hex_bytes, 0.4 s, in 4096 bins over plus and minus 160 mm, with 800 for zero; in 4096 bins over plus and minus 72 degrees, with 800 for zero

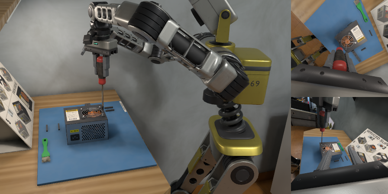R -220 341 1211, -20 33 -92, -88 -48 1, 52. L -148 347 1021, 0 100 0, -84 0 54, 29. Base. Camera 612, 1 40 92, 100 -2 0

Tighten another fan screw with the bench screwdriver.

8008008008008008008688197E98518037FF3F5D46800800800
